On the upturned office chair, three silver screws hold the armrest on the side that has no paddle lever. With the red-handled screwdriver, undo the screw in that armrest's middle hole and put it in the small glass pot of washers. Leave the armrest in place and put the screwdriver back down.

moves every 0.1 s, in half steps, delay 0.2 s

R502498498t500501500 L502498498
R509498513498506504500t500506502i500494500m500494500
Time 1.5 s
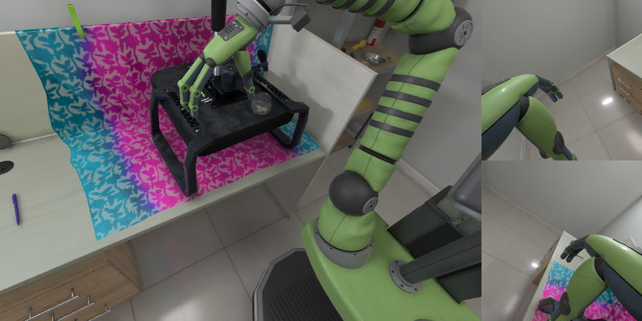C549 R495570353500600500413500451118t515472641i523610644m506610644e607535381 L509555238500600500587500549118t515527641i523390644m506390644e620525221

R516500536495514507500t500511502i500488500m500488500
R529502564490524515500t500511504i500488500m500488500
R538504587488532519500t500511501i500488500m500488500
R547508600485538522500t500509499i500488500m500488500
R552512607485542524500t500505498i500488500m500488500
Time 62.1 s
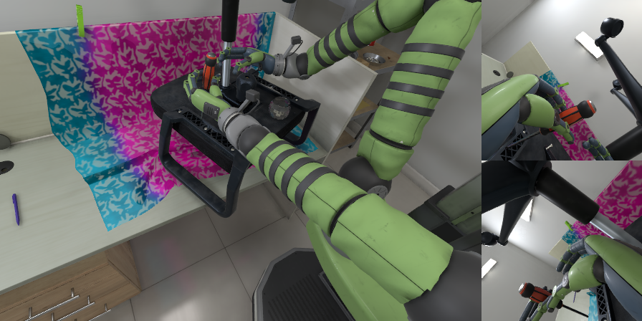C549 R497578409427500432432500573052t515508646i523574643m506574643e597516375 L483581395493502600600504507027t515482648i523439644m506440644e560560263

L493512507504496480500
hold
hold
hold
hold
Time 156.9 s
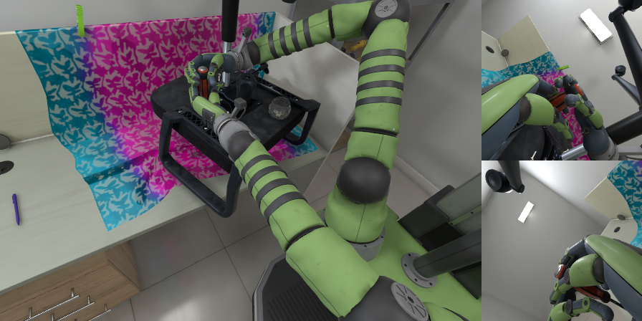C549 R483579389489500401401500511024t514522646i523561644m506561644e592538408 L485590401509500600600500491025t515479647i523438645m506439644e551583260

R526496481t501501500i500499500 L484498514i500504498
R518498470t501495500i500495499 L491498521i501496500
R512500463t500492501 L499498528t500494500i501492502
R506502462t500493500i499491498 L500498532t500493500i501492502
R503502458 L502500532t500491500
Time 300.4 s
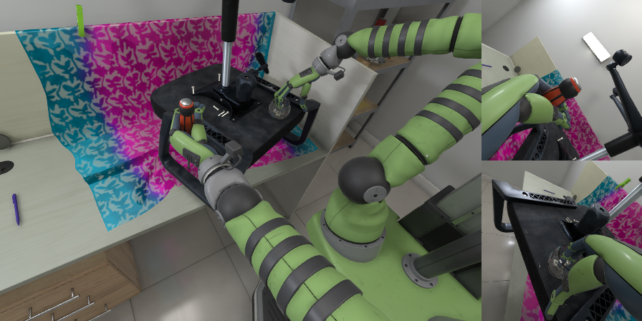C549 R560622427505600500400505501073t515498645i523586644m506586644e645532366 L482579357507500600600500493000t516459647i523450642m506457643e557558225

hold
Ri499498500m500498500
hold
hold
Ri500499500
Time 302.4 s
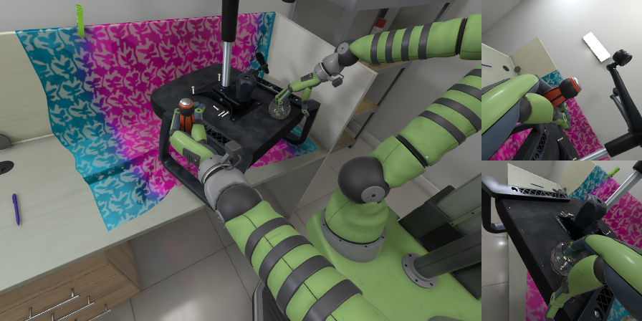C549 R561625425505600499401505515081t515494644i523590643m506590644e642528361 L482579357507500600600500493000t516459647i523450642m506457643e557558225

R500504500502500502500
R500506498500500502500t500497499i501501500m500504500
R502498498500500500500t500497500i500501501
Ri500501501
Rm500502501
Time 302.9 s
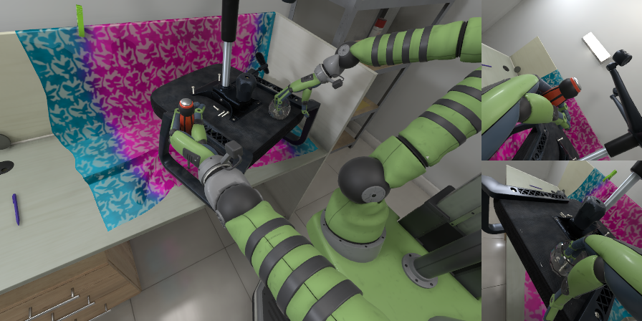C549 R560625425503600500401503515089t515490643i523593643m506594643e644530362 L482579357507500600600500493000t516459647i523450642m506457643e557558225

Rm500499501
R502500498500500500500m500498500
Rm500497500
hold
hold
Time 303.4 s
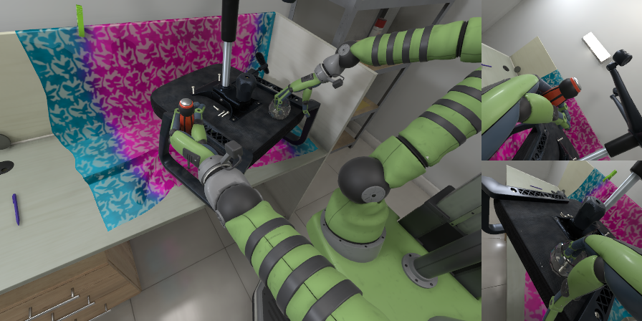C549 R560625425503600500401503515090t515489643i523594644m506594644e644530362 L482579357507500600600500493000t516459647i523450642m506457643e557558225

hold
hold
hold
R500496498t501499500i501501500m500501500
R500490498
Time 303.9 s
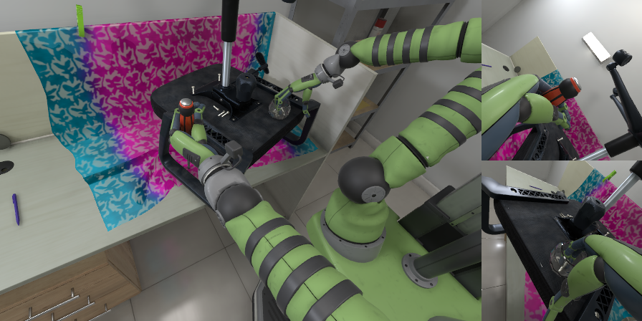C549 R560625425503600500401503515090t515489643i523594644m506593644e644530362 L482579357507500600600500493000t516459647i523450642m506457643e557558225

R498484498m499502500
R494476499m500501500
R492468499i499500500
R490462501
R492454501
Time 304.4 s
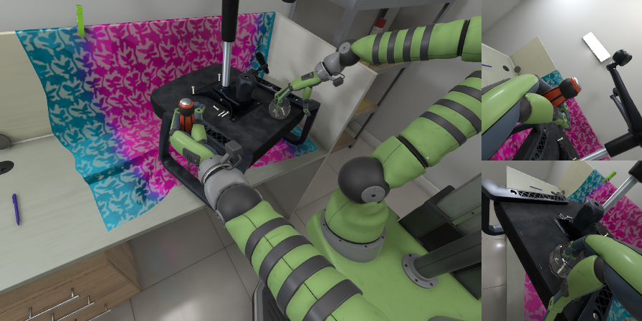C549 R560623425503600500401503515092t515488643i524594644m506595644e644529361 L482579357507500600600500493000t516459647i523450642m506457643e557558225

R494448501
R496444500
R500442500
R502444498
R504450498
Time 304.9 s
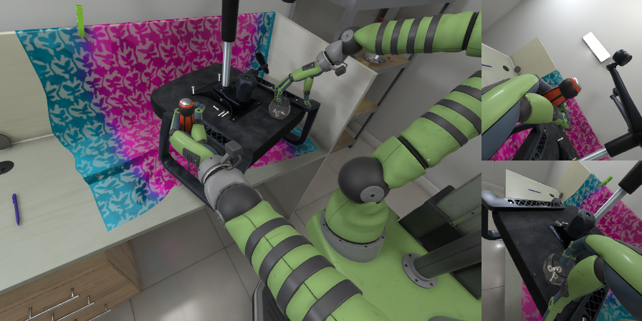C549 R558613425503600500401503515092t515488643i523594644m506595644e643528358 L482579357507500600600500493000t516459647i523450642m506457643e557558225

R504464496
hold
hold
hold
hold
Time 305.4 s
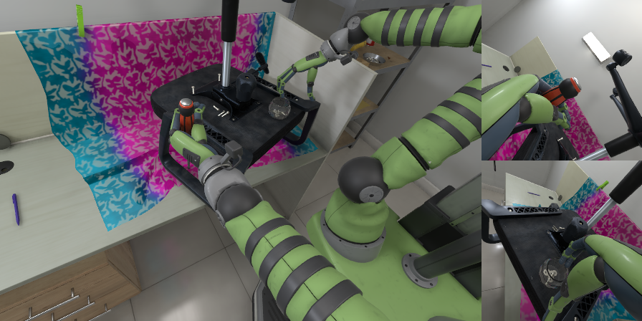C549 R559607425503600500401503515092t515488643i523594644m506595644e643527355 L482579357507500600600500493000t516459647i523450642m506457643e557558225

R505486495494506499500 L511500505499502510500
R507474491486514496500 L525504513497504522500
R508462483479524491500 L538510523496506534500
R509458477473532489500t500502500i500498500m500497500 L549512528497508544500
R507460473471536487500t500508501i500492500m500492500 L555514531496508548500
R509466471469536486500t500511502i500489500m500488500 L559514531496508552500
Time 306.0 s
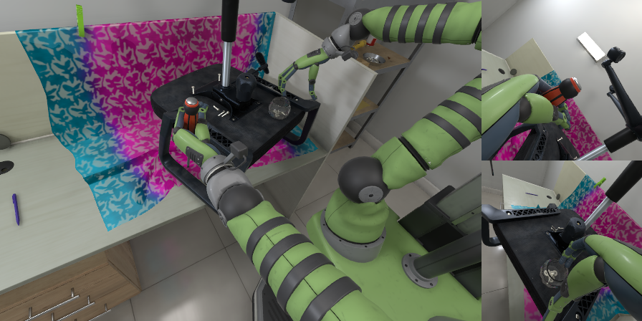C549 R559604424504600494402505520092t515488643i523594644m506595644e641525354 L484580358509502600599508491000t516459647i523450642m506457643e557558226

R508474469467536486500t499510502i500488500m500488500 L563514534496508552500
R510480469468536484500t499511502i500488500m500488500 L563514534496508554500
R507486471466536484500t500501500i500499500m500499500 L563514534498508552500
R507490471466536484500t500503500i500498499m500499499 L565514534498508554500
R505492470466536484500t500501500i500497500m500497500 L563514534498506552500
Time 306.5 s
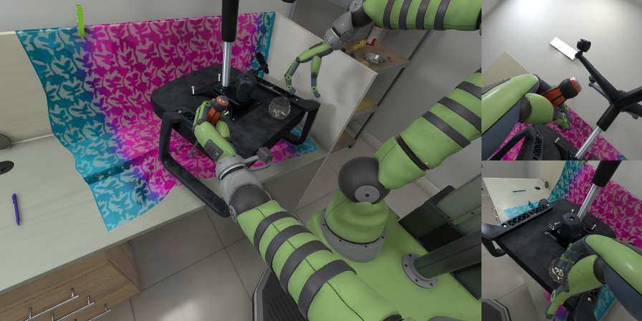C549 R561598417510596473411520540063t515501645i523579644m506579644e631518348 L495583365512509599591539486000t516459647i523450642m506457643e557558231

R503490470466536484500t500504500i500495500 L563514534496506554500
R500488468466536484500t500505500i500496500m500496500 L565514534496506552500
R498488468466536484500t500501500i500499500m500499500 L565514534496506554500
R494488467465536486500t500503501i500497500m500498500 L565514534496506552500
R492488465465534486500t500501500i500499500m500499500 L565514534498506554500
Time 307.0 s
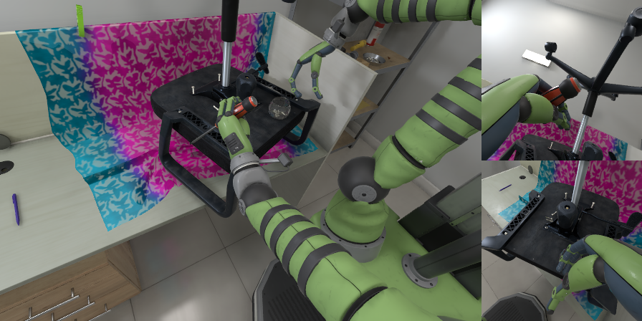C549 R562596411511586450425540553053t515506646i523574644m506574644e621514347 L506587371512516598571567481000t516459647i523450642m506457643e556558236

R490490463465534486500t500501500 L565514532498506552500
R491492459466534484500i500501500 L565514532498506552500
R491494459466534484500 L565514532498506552500
R491494457466534484500 L565514534498506552500
R491492461466534482500 L566514534496506554500e513490542
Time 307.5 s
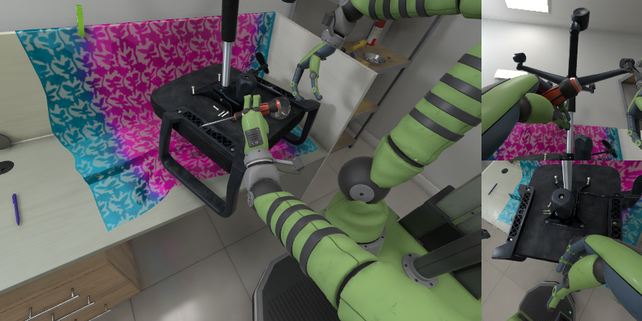C549 R559593402504570429445561557050t515508646i523573644m506573644e612511347 L519590379508522597540588476000t516459647i523450642m506457643e557558244

R488490462464532482500 L565514534496506554500e515488542
R488486468464530482500 L565514532496506552500e517486542
R485484474464528484500 L563514532498506550500
R486480480468526484500 L557512529499506546500
R487480486471524487500 L551512526499506542500
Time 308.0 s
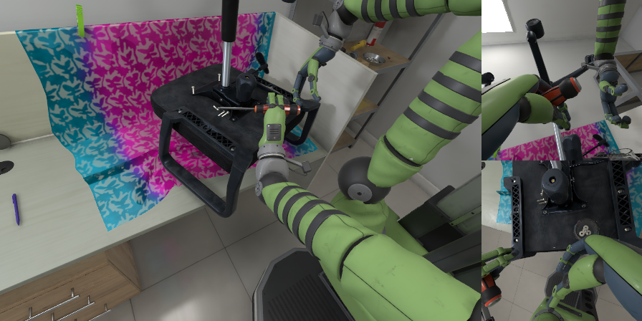C549 R557591395496554416463577552050t515508646i523573644m506573644e607510347 L529593385504527596510596473000t516459647i523450642m506457643e559556250

R489478491475520487500 L544510521498504536500
R491482493479516489500 L536506516498504530500
R493486495 L525504509
hold
hold
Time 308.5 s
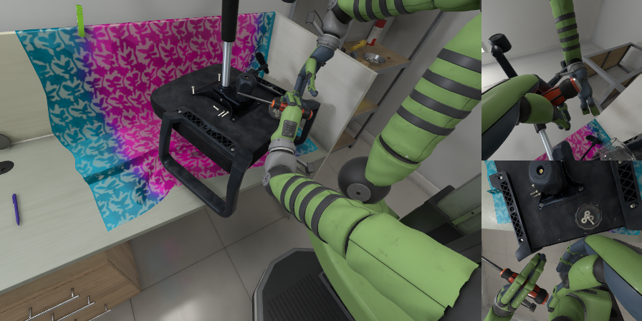C549 R553586392486537408479589540050t515508646i523573644m506573644e600509350 L539596390499529596482594472000t516459647i523450642m506457643e562555256

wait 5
L500498500
hold
hold
hold
hold
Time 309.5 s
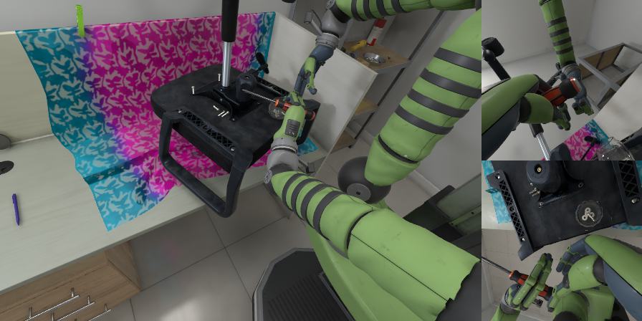C549 R553585392485536408481590538050t515508646i523573644m506573644e600509350 L540596391499529596479594472000t516459647i523450642m506457643e562555257

R498504482t500502500i500499500m500499500
R496510467500502498500t500509501i500495499m500497499
R495514455t500504500i500496500m500497500
R496514451t500511501i500493498m500496499
R495514455500500498500t500498500i500500501m500499501
R495512459
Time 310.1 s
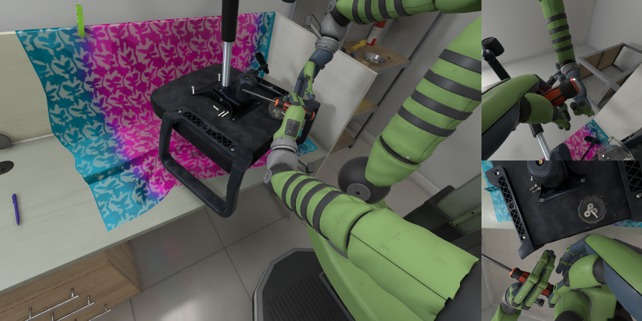C549 R552587386485536408482591538039t515515647i523568643m506569643e603509347 L540596391499529596479594472000t516459647i523450642m506457643e562555257

R496510463500500498500
R496508469500502498500
R499506478
hold
hold
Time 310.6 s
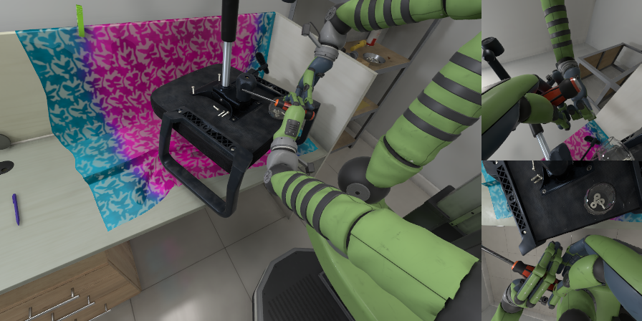C549 R551590380485536408483591538042t515512647i523569644m506570644e606509343 L540596391499529596479594472000t516459647i523450642m506457643e562555257

Rt500502500i500496500m500497500
Rt500504500i500494500m500494500
Rt500504500i500494500
Rt500499500i500494500m500494500
Ri500494500m500494500
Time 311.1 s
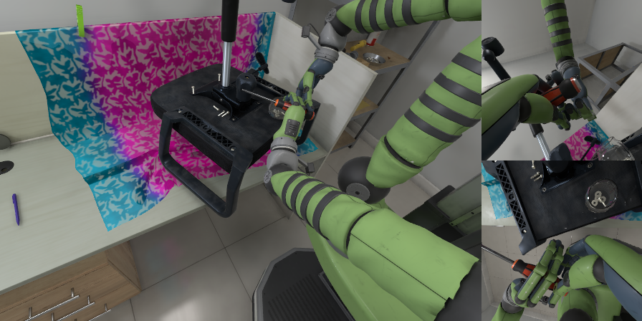C549 R551590379485536408483591538035t515515646i523564644m506564644e606509343 L540596391499529596479594472000t516459647i523450642m506457643e562555257

Ri500498500m500494500
Rt500507501i500496498m500498499
Rt501523501i498488495m500496497 L502500498
Rt502536499i497481492m499491495
Rt502539497i497478490m499489494
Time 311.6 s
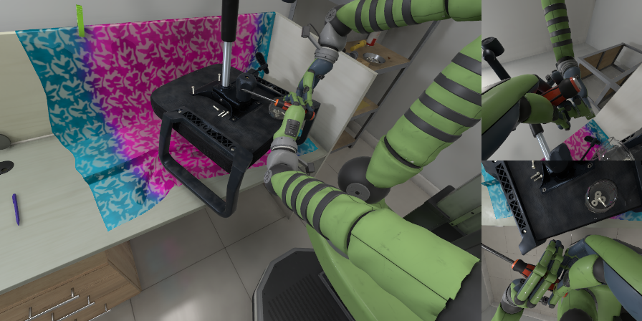C549 R551590379485536408483591538030t515516647i523559644m506560644e606509343 L540596391499529596479594472000t516459647i523450642m506457643e562554257

Rt503538497i497477490m500487494
Lt499473492
hold
hold
Li498508498
hold
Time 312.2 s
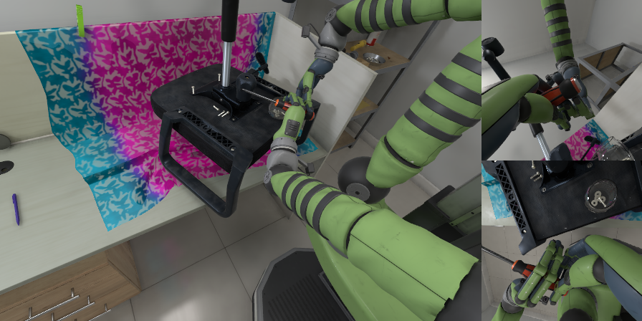C549 R551590379485536408484591538027t514518647i523559644m507561644e606509343 L540597391499529596479594472000t515461647i523449643m506458642e562555257

hold
Lt499486497i499505498m499505497
Lt500501500i500501500m500501500
Li500500499m500499500
L502498498t499500500i500499499m501497500
Lt499500500i500499499m500496500
Rt505537497 Lt499501500i500498500m500496500
Lt499510500i500492501m500489500
Lt500520499i500484501m500483501
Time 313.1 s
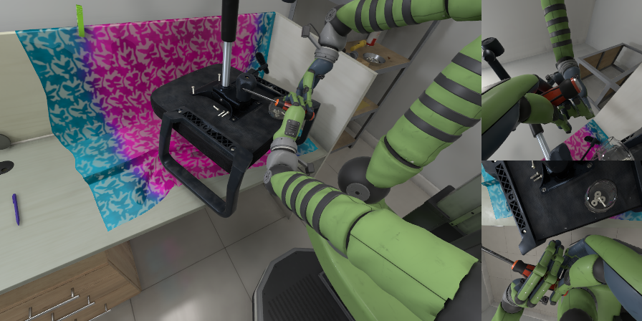C549 R551590379485536408483591538027t514518647i523559644m507561644e606509343 L540596391499529596479594472000t516465647i524446642m506456642e562555256

Lt500528498i500477501m500483501
Lt500525497i499488501m500485502
Lt500507499i499499500m500491501
Lt500496500i499506500
Lt500494501i500504500m500498500
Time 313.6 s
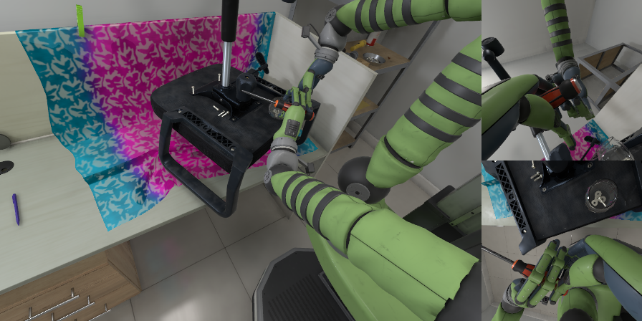C549 R551590379485536408483591538027t515519647i523560644m507561644e606509343 L540596391499529596479594472050t515494646i524423644m506434643e562555257

Lt500497500
L501494490
L503484472
L504472450t500506499i500494500m500494500
L507458426t500512498i500489500m500488500
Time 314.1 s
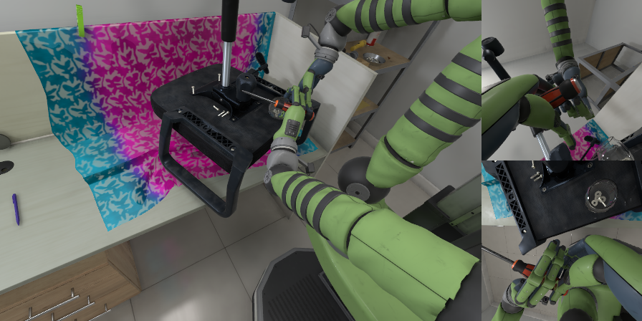C549 R551590379485536408483591538027t515519647i523560644m507561644e606509343 L540596391499529596479594472045t515489646i523429644m506429644e562554256

L505454402t500514498i500487500m500487500
L502452379500498498500
L493466372503496488500
L480484381507494475500
L468506398513490461500t500501500
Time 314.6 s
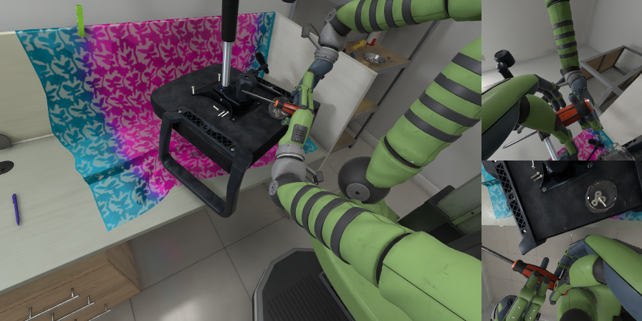C549 R551590379485536408483591538027t515519647i523560644m507561644e606509343 L540589375498529596480594472073t515503644i523415644m506415644e566544240

L460524415514488453500
Rt505536498m499486494 L454538426516488452500
L453552434516488450500
L452566444514488449500e461560469
L453578452514488449500
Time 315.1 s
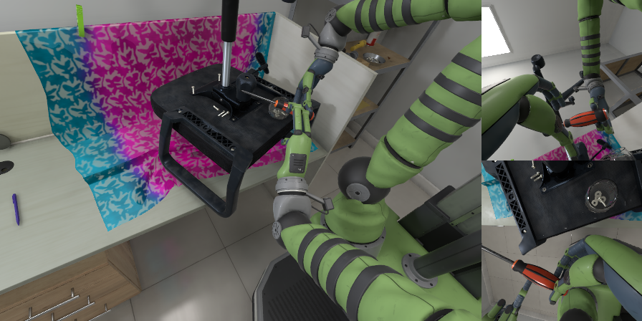C549 R551590379485536408483591538027t515518647i523560644m507561644e606509343 L535590358498522597503597478075t515504644i523414644m506415644e564547229

R502498498 L454586460512488449500
L456592467512486449500
L459592471512486449500
L463592473514486449500
L467590474514486449500
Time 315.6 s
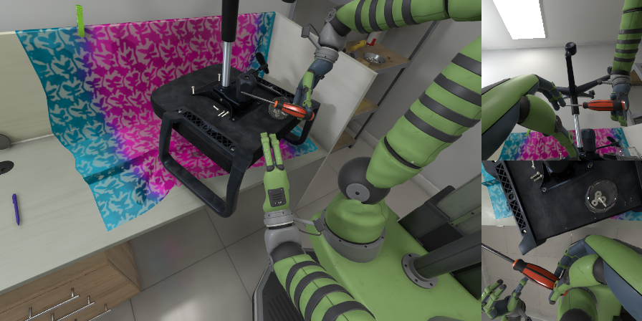C549 R551590379485536408483591538027t516518647i523560644m507561644e606509343 L525604349496514599536592488075t515504644i523414644m506415644e556559224

L469586472514486449500
L471582470512486449500
L472578466512486449500
L474578465512486449500e484562480
L474580463514488449500
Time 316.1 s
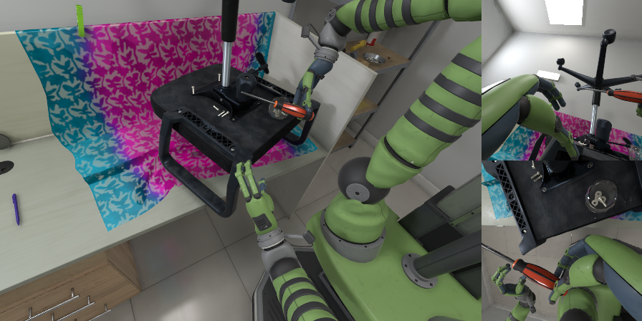C549 R551590379485536408483591538027t516518647i523560644m507561644e606509343 L518621344491507599565576501075t515504644i523414644m506415644e550575220

L478582465514488449500
L481586470514488449500
L485586476512486449500
L488586484512488449500
L491586493512488451500
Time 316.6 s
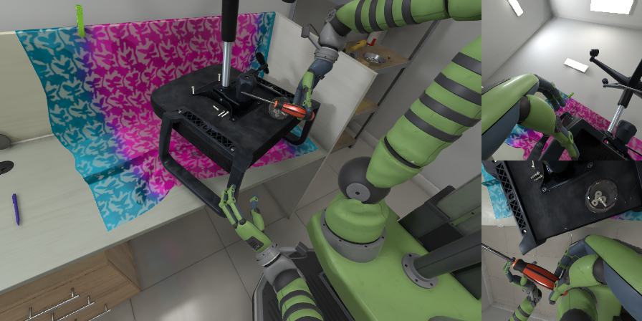C549 R551590379485536408483591538027t516518647i523560644m507561644e606509343 L512638337483501599588546514075t515504644i523414644m506415644e547591215

L496584502512488451500
L498580514512488453500
L499572526511490455500
L497556544508492463500
L493538562505494474500
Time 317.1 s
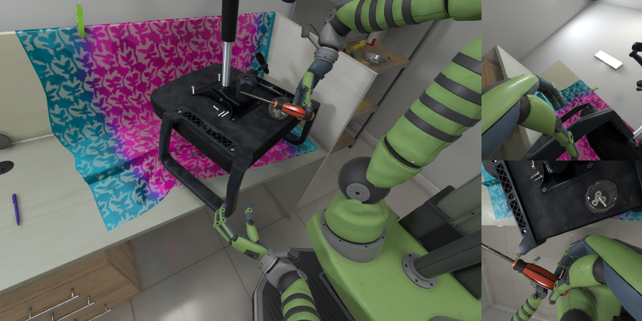C549 R551590379485536408483591538027t516518647i523560644m507561644e606509343 L510654336476500597596514524075t515504644i523414644m506415644e545604216

L491520575e494524572
L493508578e495516576
Re494500499 L496500572
L499498562
L501498544
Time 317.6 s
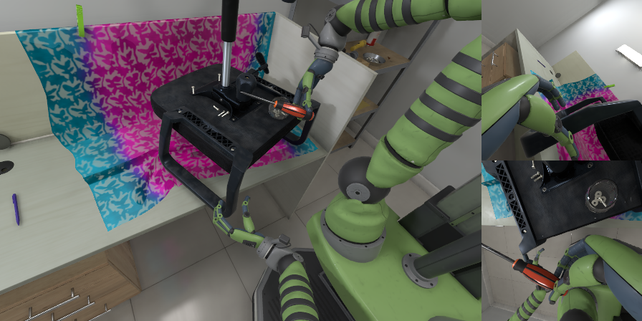C549 R551590379485536408483591538027t516518647i523560644m507561644e606509343 L508660347473500596596500527075t515504644i523414644m506415644e544609224

Rt503536498i497477491 L503498527
L503498512
hold
hold
hold
